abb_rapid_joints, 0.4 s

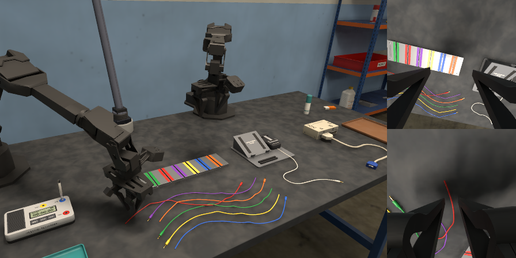R joints 29 35 77 6 67 -74, 494 -208 29, -2 11 -99, -98 -18 0, 21. L joints 44 22 68 3 90 46, 388 138 182, -4 -3 -100, -3 100 -3, 66. Camera 1057 -474 539, -70 57 -42, 62 78 3
T_ROB_R: MoveAbsJ [28.7,34.7,76.7,6.4,66.7,-74.1], vmax, fine, tool0;
T_ROB_R: g_MoveTo 20.7;
T_ROB_L: MoveAbsJ [44.0,21.9,67.9,3.1,90.5,45.8], vmax, fine, tool0;
T_ROB_L: g_MoveTo 66.0;

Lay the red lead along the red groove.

T_ROB_R: MoveAbsJ [28.6,36.1,77.5,6.5,64.5,-74.6], vmax, fine, tool0;
